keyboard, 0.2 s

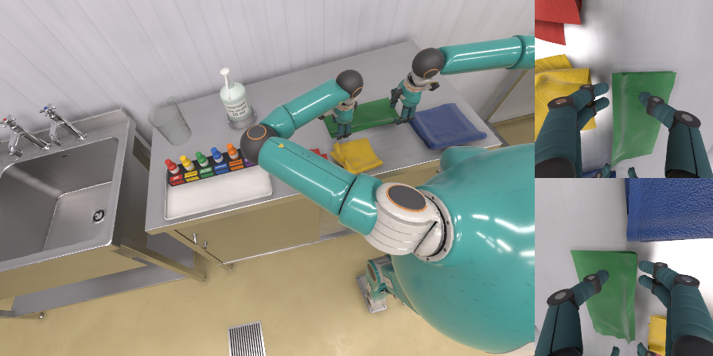R 325 722 652, -4 97 22, 17 23 -96, 41, tips 0 -30 145, 12 28 147, -12 29 147. L 122 721 615, -4 97 23, -18 -23 96, 41, tips 0 30 145, 12 -28 147, -12 -28 146. Base. Camera 1665, -15 85 51, 98 18 0

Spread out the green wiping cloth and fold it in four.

R> a3 r22 w13 k3 l1 z9 L> a2 r22 w12 k3 z8
